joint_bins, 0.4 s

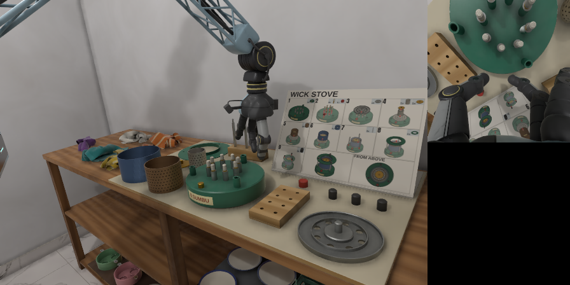R joints 2 50 0 84 4 48 -73, 822 -19 135, -4 4 -100, 37 93 2, 39, tips 0 -33 176, 30 122 159, 0 30 178, -30 123 158. Torso joints 597. Camera 293 -674 419, 47 83 -28, 85 -52 -12

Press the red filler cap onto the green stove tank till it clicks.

144 159 134 76 116 157 75 66 128 128 128 128 128 128 128 128 128 128 128 128 128
